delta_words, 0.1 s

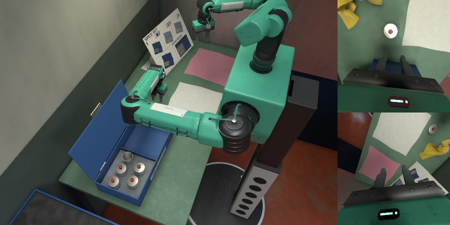R 177 915 1232, 0 100 -1, -95 0 -31, 44. L -73 1151 1012, 0 100 -1, 93 -1 -37, 36. Base. Camera 2135, -1 78 62, 100 1 0

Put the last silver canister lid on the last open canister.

R near 1 tipaway 0 L right 2 down 19 away 29 tipaway 0 B500500500
